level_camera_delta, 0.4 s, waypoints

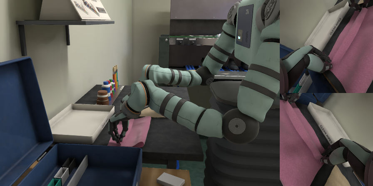R -43 390 1048, 0 100 0, -98 0 -18, 0, tips 12 34 105, 18 45 105, 3 45 105. L -69 389 827, 0 100 0, 90 0 -44, 0, tips 14 -36 104, 20 -46 105, 2 -39 104. Base. Camera 413, 0 26 96, 100 0 0

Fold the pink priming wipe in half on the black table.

R498501501500500500500t502510496i499496498m501500499 L498501499500500500500t500493497i498504498m501497500 B500500500
